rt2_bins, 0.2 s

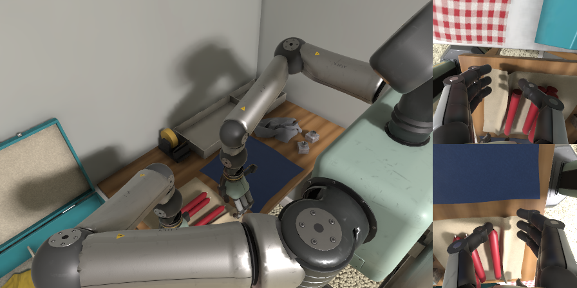R 398 48 33, -1 -1 -100, -100 1 1, 42, tips 0 -30 145, 23 29 146, 0 29 146, -23 29 146. L 406 275 34, -1 0 -100, 100 -1 -1, 47, tips 0 33 145, 23 -32 147, 0 -32 147, -23 -32 147. Base. Camera -5 495 886, 53 -50 -69, -70 -71 -3

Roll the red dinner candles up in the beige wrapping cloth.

0 128 128 124 128 128 128 171 128 128 128 128 128 128 128 128 128 128 128 128 128 128 124 128 128 128 157 128 128 128 128 128 128 128 128 128 128 128 128 128 128 128
